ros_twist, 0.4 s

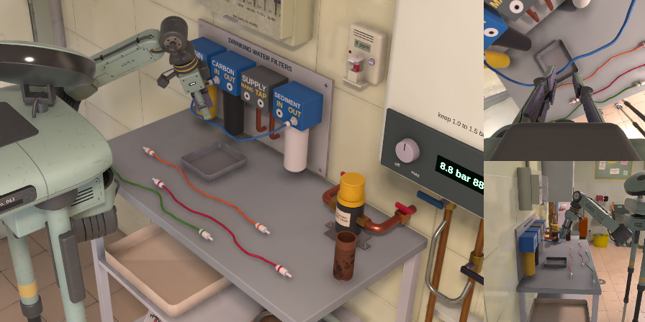R 653 130 224, 35 0 -94, -47 -87 -18, 30. Base. Camera -373 -1306 1190, 53 66 -54, 78 -62 0

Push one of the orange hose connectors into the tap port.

twist: {linear: {x: -0.080, y: -0.206, z: -0.066}, angular: {x: 0.06, y: 0.01, z: -0.70}}
gripper: {position: 0.030}
cmd_vel: {linear: {x: 0.000, y: 0.000}, angular: {z: 0.000}}
